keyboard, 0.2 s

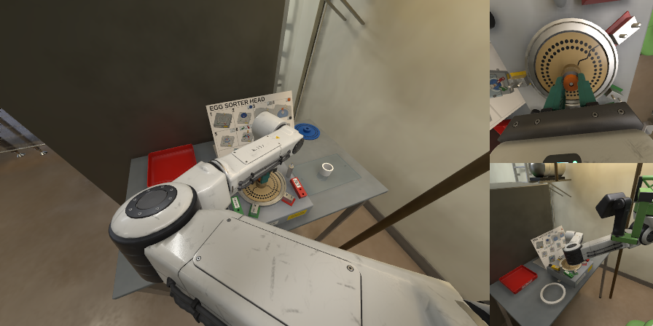R 65 499 374, 0 100 0, 38 0 -92, 27. Base. Camera 1444, 0 75 66, 100 0 0

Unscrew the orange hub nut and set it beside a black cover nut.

> a1 q25 x27
